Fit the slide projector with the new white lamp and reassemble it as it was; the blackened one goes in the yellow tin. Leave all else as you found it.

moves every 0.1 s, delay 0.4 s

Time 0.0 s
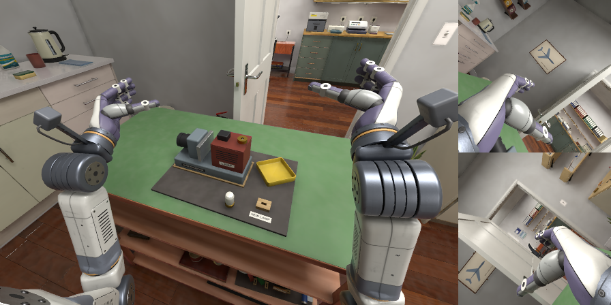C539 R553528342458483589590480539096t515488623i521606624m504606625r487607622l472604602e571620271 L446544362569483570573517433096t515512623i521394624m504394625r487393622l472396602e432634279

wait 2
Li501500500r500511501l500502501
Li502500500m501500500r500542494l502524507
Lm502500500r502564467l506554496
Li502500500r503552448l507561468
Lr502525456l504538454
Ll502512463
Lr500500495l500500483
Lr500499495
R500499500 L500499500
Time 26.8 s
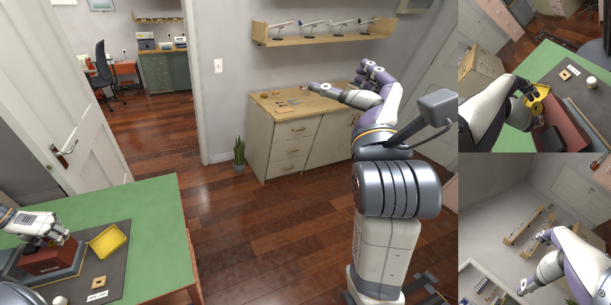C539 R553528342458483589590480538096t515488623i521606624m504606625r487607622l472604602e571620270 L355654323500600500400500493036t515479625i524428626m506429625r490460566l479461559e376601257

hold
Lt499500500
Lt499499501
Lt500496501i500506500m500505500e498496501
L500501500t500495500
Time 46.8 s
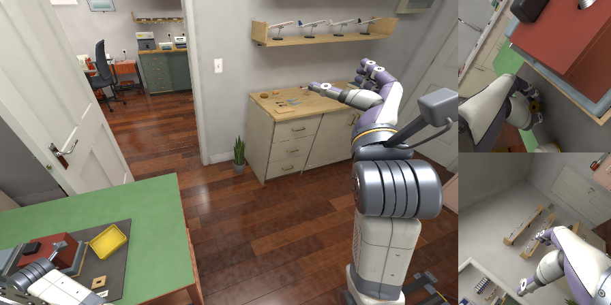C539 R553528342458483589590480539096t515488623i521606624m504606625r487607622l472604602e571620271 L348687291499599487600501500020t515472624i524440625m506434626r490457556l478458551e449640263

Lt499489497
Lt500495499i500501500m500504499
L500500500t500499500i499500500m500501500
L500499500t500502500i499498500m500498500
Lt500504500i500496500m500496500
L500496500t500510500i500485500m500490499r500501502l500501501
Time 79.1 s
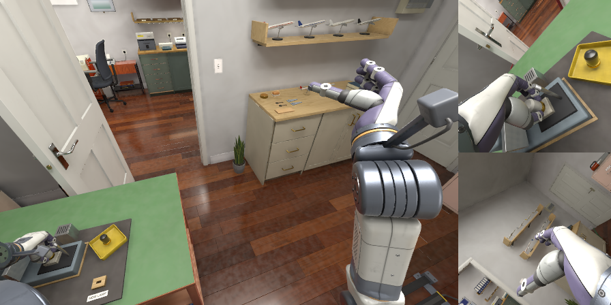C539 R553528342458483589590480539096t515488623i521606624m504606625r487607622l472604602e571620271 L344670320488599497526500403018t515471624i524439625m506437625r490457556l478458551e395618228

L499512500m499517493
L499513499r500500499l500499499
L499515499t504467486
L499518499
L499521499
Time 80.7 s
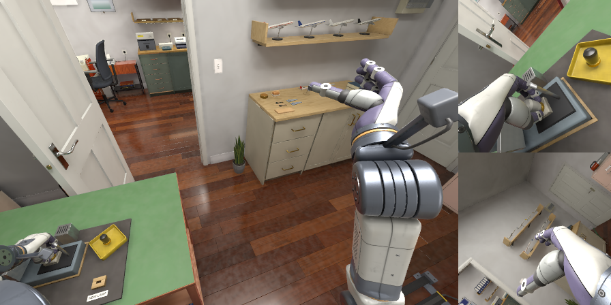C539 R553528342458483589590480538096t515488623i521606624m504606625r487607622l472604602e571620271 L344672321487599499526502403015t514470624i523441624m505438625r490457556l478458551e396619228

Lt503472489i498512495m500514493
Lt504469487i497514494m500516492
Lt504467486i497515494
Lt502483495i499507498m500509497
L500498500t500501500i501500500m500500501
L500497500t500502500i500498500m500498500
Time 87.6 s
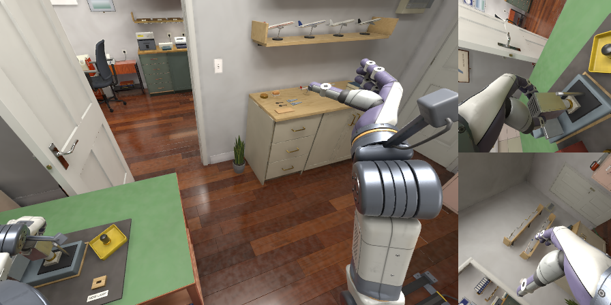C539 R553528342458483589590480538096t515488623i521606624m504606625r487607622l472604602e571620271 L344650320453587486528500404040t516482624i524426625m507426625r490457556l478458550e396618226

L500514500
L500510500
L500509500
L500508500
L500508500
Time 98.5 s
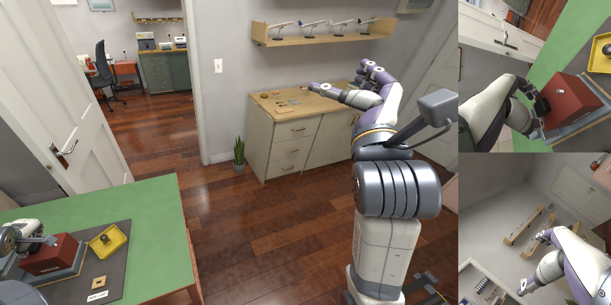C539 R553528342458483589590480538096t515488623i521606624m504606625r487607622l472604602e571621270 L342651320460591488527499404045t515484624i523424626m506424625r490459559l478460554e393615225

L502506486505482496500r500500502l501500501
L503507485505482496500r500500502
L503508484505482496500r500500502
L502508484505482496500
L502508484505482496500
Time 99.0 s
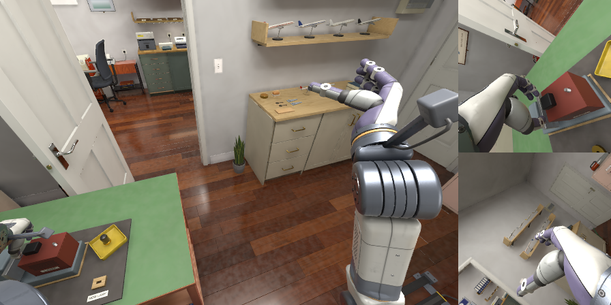C539 R553528342458483589590480538096t515488623i521606624m504606625r487607622l472604602e571620270 L342646315466593487544503410042t515482624i523425626m506425625r490459563l478461559e397618225

L502508485505482496500e518511501
L503509485505482496500e517510502
L502508485505482497500
L502509485505482496500
L502509486505482496500
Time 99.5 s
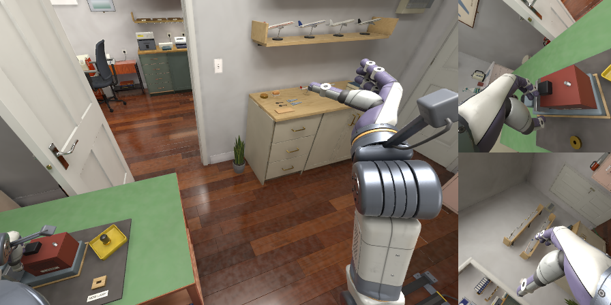C539 R553528342458483589590480538096t515488623i521606624m504606625r487607622l472604602e571621271 L344650307478597487571506429042t515482624i523425626m506425625r490460566l479461560e407625225

L502510487504482496500
L502510487504482496500
L502510488505482496500
L502512488505482496500
L501512490505482496500
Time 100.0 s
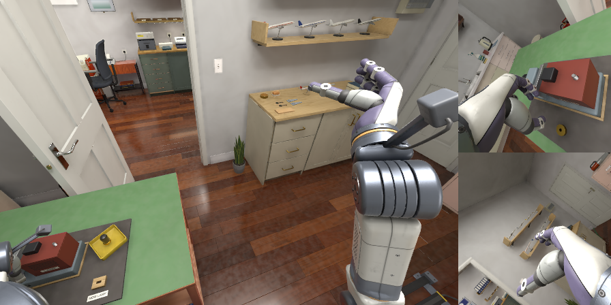C539 R553528342458483589590480538096t515488623i521606624m504606625r487607622l472604602e571620271 L346654300489599491590506456042t515482624i523425626m506425625r490460566l479461560e417631227

L501513491505483497500
L501517490503489498500
L502524489501494499500
L502533489
L502540491
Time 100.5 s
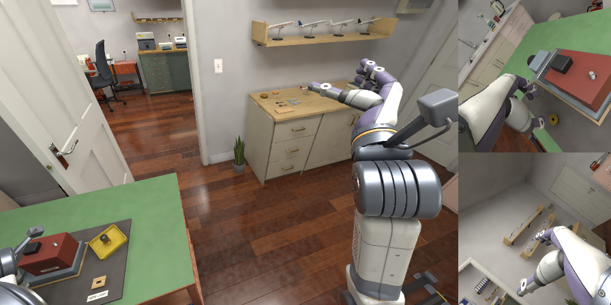C539 R553528342458483589590480538096t515488623i521606624m504606625r487607622l472604602e571620271 L347660294498600497599502488042t515482624i523425626m506425625r490460566l479461560e425635232

L501538495e508500495
L501530499
L500517500
L500507500
hold
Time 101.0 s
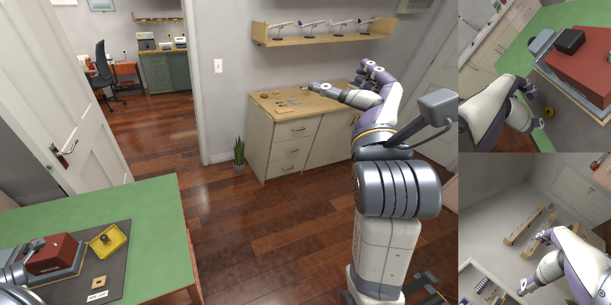C539 R553528342458483589590480539096t515488623i521606624m504606625r487607622l472604602e571620271 L348674289500600500600500499042t515482624i523425626m506425625r490460566l479461560e433637232

hold
hold
L501506500
L501513500
L501515500
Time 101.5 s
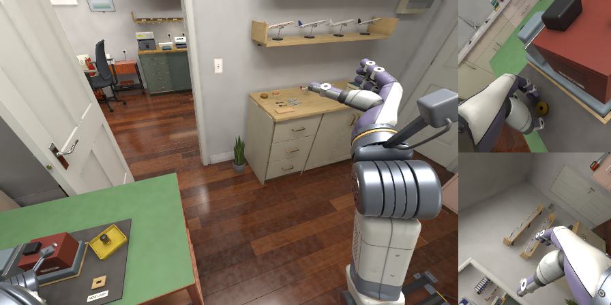C539 R553528342458483589590480538096t515488623i521606624m504606625r487607622l472604602e571621271 L348683289500600500600500499042t515482624i523425626m506425625r490460566l479461560e434637231

L500512500500501500500
L500507500
hold
hold
hold
Lt500496500i500505500m500504500
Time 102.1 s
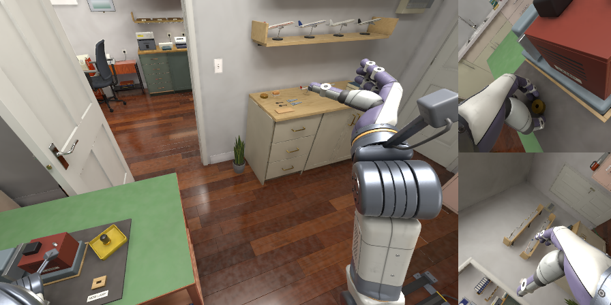C539 R553528342458483589590480539096t515488623i521606624m504606625r487607622l472604602e571621270 L348688288500600500600500498042t515482624i523425626m506425625r490460566l479461560e435637232

hold
Li500505500m500504500
Lt500497500i500506500m500504500
Lt500497500i500505500m500504500
Lt500497500i500506500m500504500
Lt500497500i500506499m500504500
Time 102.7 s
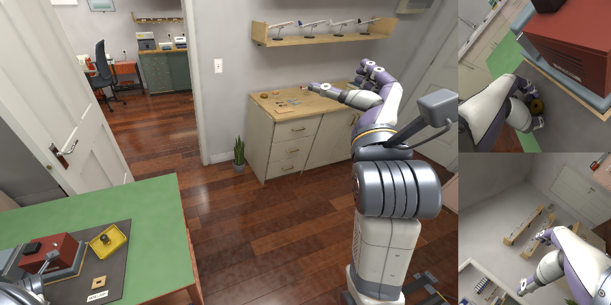C539 R553528342458483589590480539096t515488623i521606624m504606625r487607622l472604602e571621270 L348688288500600500600500498035t515479624i523429626m506428625r490460566l479461560e435637232

Lt500497500i500506499m500504500
Lt500501500i500501500m500504500
Lm500505500
Lt500496500i500501500m500501500
Lt501488498i499505499m500502499r500500498l500500498
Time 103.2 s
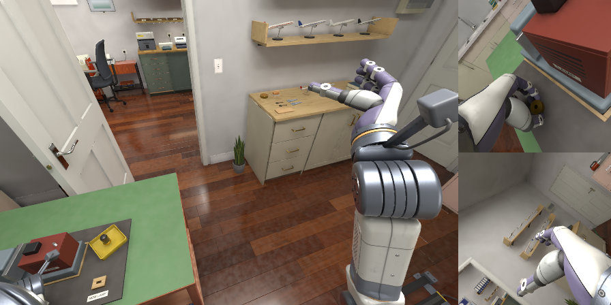C539 R553528342458483589590480539096t515488623i521606624m504606625r487607622l472604602e571621270 L348688288500600500600500498025t515475624i524436625m506434625r490460566l479461560e435637232

Lr500500497l501500497
Lt500491498i499504499m500503498
L500497500t500491498i499505498m500504498r500500497l501499497
L500490500t500489498i499506498m500505498r500500497
L500480500t501489497l500500498
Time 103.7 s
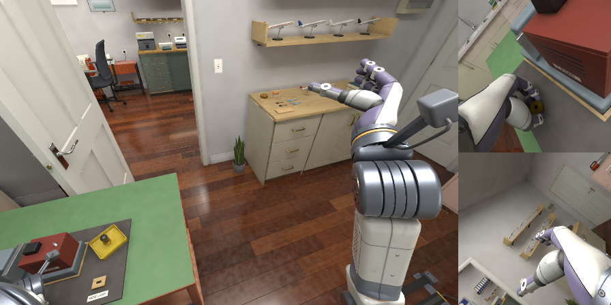C539 R553528342458483589590480539096t515488623i521606624m504606625r487607622l472604602e571621270 L348688289500600500600500498023t515474624i524438626m506436625r490460565l479461559e435637232

L500469500t501487497i499507498m500507498r500500497l500500498
L500460501t501486497l500500498
L500454502t501485496i499508498m500508497r500499497l500499498
L500456505t502483495i499509497m500509496l500499498
L501464508500499499500l500499498e486499506
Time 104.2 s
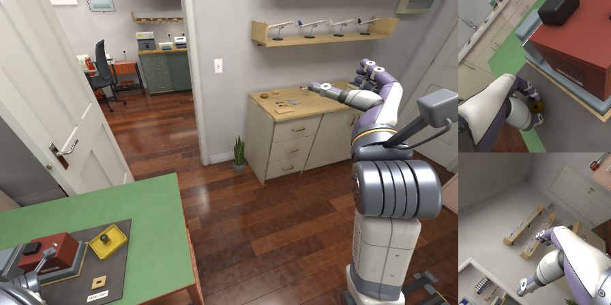C539 R553528342458483589590480538096t515488623i521606624m504606625r487607622l472604602e571621270 L348683289500600500600500498022t515474624i523438625m506435625r490460560l479461555e434637231

L502474511500494499500r499499499
L502482512500488500500m499508497l500499499
L502488513500483500500
L502490513500481500500r500499499
L503491514499481500500
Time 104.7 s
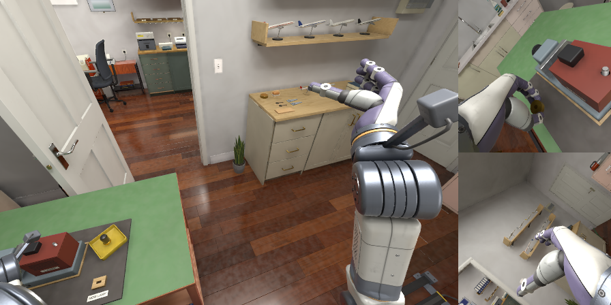C539 R553528342458483589590480538096t515488623i521606624m504606625r487607622l472604602e571620271 L349662291500600500600500499021t515474624i524439625m507436625r490459557l478459552e430636232

L503492515499481500500
L503493516500481500500
L503493517500481500500
L503493518500481500500
L503493518500481500500e502494542
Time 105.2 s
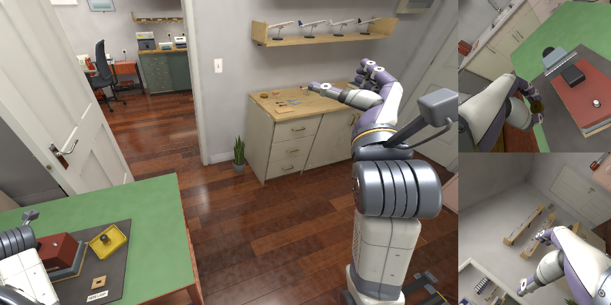C539 R553528342458483589590480538096t515488623i521606624m504606625r487607622l472604602e571620271 L350656297500600500596500529021t515473624i524439625m506436625r490458556l478458551e428638247

L503494518500481500500e507492547
L504494519500481499500e509490549
L504493518499481500500e508487546
L504493518499481500500e508484545
L503494518500481500500e507481544
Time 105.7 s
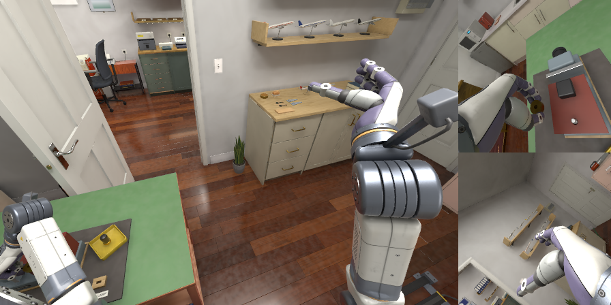C539 R553528342458483589590480538096t515488623i521606624m504606625r487607622l472604602e571620271 L351653306500600501580500560021t515473624i524439625m506436625r490457556l478458551e427637266

L503494518500481500500e506479542
L503494518500481500500e504477539
L504495517500481500500e503475537
L503500515500484500500e504477531
L502507511500489500500e505483523
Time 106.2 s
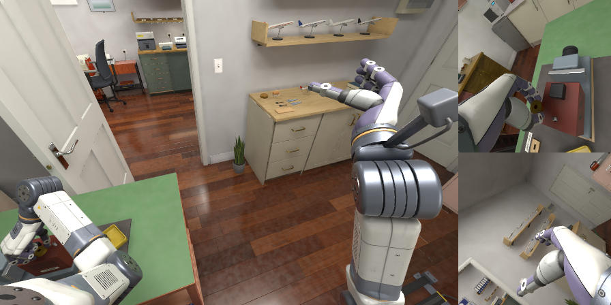C539 R553528342458483589590480538096t515488623i521606624m504606625r487607622l472604602e571620271 L353649316500600500555500583021t515473624i524439625m506436625r490457556l478458551e432629289

L501509506500494500500e505489514
L501505502
hold
hold
L500500500
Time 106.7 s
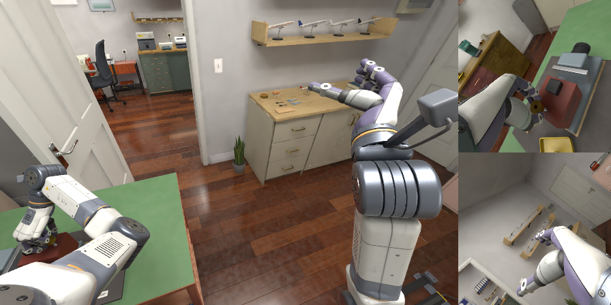C539 R553528342458483589590480538096t515488623i521606624m504606625r487607622l472604602e571620270 L355650323500600500531500595021t515473624i524439625m506436625r490457556l478458551e434618306

hold
L499501500
L498501499e501497503
L498502499e502495506
L498504500e503495506
L499505501e503496505
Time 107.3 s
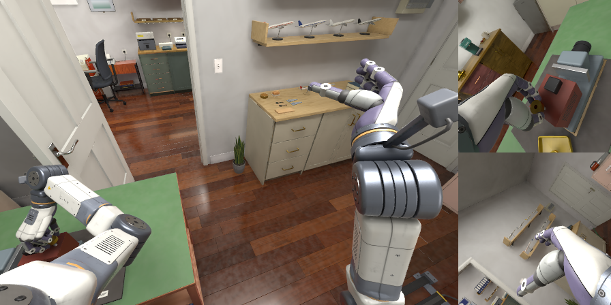C539 R553528342458483589590480539096t515488623i521606624m504606625r487607622l472604602e571620271 L355651323500600500530500595021t515473624i524439625m506436625r490457556l478458551e434617308

L500506500e504497505
L500506500e504497504
L500506500e504496504
L500504500e503496503
hold
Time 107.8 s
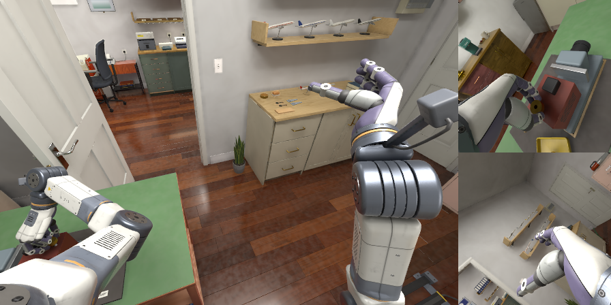C539 R553528342458483589590480538096t515488623i521606624m504606625r487607622l472604602e571620270 L354653323500600500530500595021t515473624i524439625m506436625r490457556l478458551e435615310

hold
hold
L500501501500523500500t501482495m500509497
L500502502500546500500t501481494m500510496
L501501502500557500500
L502501502500559500500t502480494
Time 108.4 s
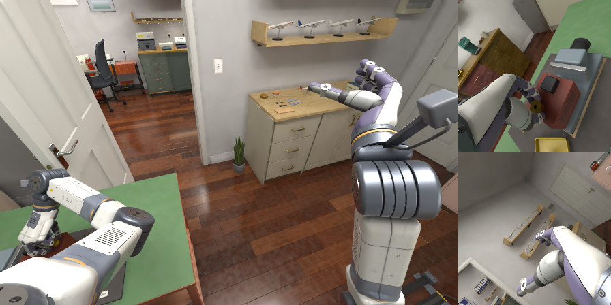C539 R553528342458483589590480538096t515488623i521606624m504606625r487607622l472604602e571621270 L354655323500600500530500595021t515473624i524439625m506436625r490457556l478458551e437614312

L502502501500559500500
L502502501500559501500e506529452
L503501501501560501500
L503501500501560500500
L502502500500560500500
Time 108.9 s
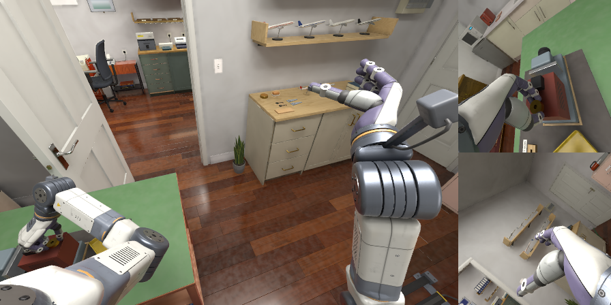C539 R553528342458483589590480538096t515488623i521606624m504606625r487607622l472604602e571621271 L354655324501600500585499553020t515473624i524439625m506436625r490457556l478458551e447625300

L502502500500560500500
L503501499500560500500
L502501499501559499500
L502501498501560499500
L502501498500560499500e445484478
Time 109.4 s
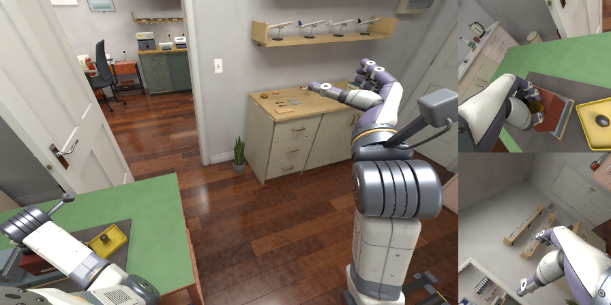C539 R553528342458483589590480539096t515488623i521606624m504606625r487607622l472604602e571620271 L355655324500600500589500454020t515472624i524438625m506435625r490457556l478458551e442637276

L502501498500559499500
L501501498500559499500
L500501498500559499500
L500501498500560499500e440456495
L500501498500558499500e437445494
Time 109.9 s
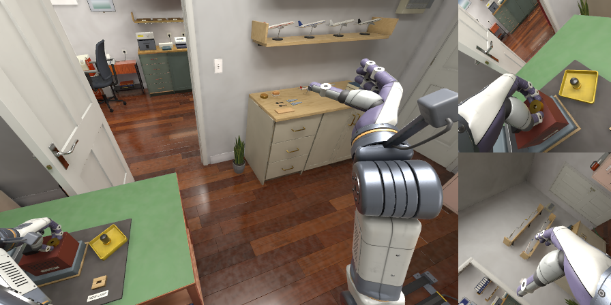C539 R553528342458483589590480539096t515488623i521606624m504606625r487607622l472604602e571620271 L355655324499600500506500400020t515472624i524439625m506435625r490457556l478458551e417634257

L500501498500557499500e442437503
L500501499500557499500e453436519
L499501499500558500500e466440532
L499501499501559500500
L499501500500554499500e495474536
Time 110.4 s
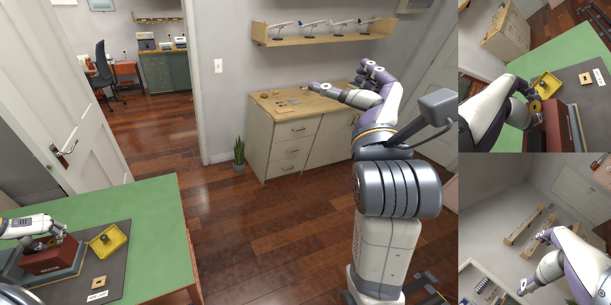C539 R553528342458483589590480539096t515488623i521606624m504606625r487607622l472604602e571620271 L355655323500600500416499445020t515473624i524439625m506436625r490457556l478458551e387615254

L499501500500535499500
L499501499500514500500
L500501499
hold
hold
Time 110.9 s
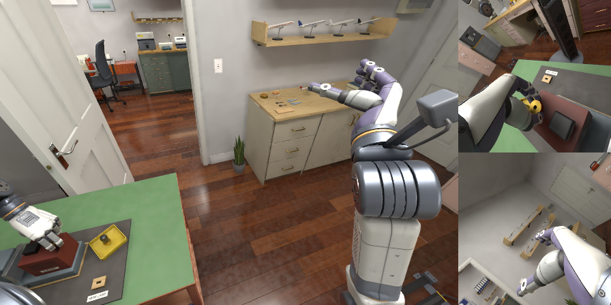C539 R553528342458483589590480538096t515488623i521606624m504606625r487607622l472604602e571621270 L354655322500600500409500541020t515473624i524439625m506436625r490457556l478458551e372590269

Lt501490498i499504499m500505498
L500500500500500500500t501500500i500501500m500501500e498495500
Lt500502500i500498500m500498500e497493500
L500499500500496500500t500504500i500496500m500496500e497492497
L501499500500477500500t500505500i500491500m500494500r500501502l500501501e494493487
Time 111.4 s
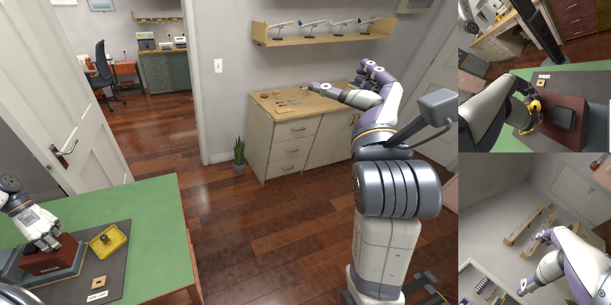C539 R553528342458483589590480539096t515488623i521606624m504606625r487607622l472604602e571620270 L354655322500600500415500553020t515473624i524439625m506436625r490457556l478458551e372588271

L502499501500456500500m500494500r500503503l500501504
L502499501500444500500t500501500i500494500m500497500r500502506l500501503
L502498501501442500500r500501504l501501505
L501498500501441500500r500500503
L500498501501441500500r500500502l500500503
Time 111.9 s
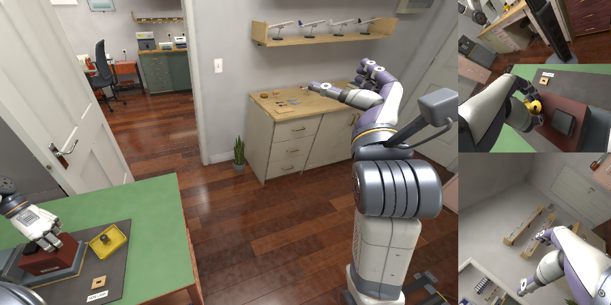C539 R553528342458483589590480539096t515488623i521606624m504606625r487607622l472604602e571620270 L354654322500600500406500534031t515478624i524433625m506431625r490458557l478459552e370585269

L499499501500441500500r500500502l500500502
L499499501501442500500r500500502
L499500501501442500500r500500502
L500499501501444500500r500500502l501500501e529527466
L500499501501446501500e533533478
